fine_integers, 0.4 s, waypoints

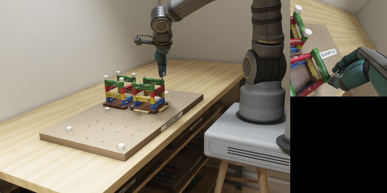R 402 8 948, -2 5 -100, 40 -91 -5, 11, tips 13 26 105, 17 51 106, 4 49 105. Base. Camera -145 1000 1230, 50 -81 -31, -86 -52 -5
40198,838,94813,-30265,-6364,160,1109,1326,2632,10466,1735,5055,10558,386,4948,10523,0,0,0

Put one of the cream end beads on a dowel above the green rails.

40445,763,94628,-30865,-6496,596,839,1319,2821,10417,1737,5046,10559,464,4732,10460,6,5,0
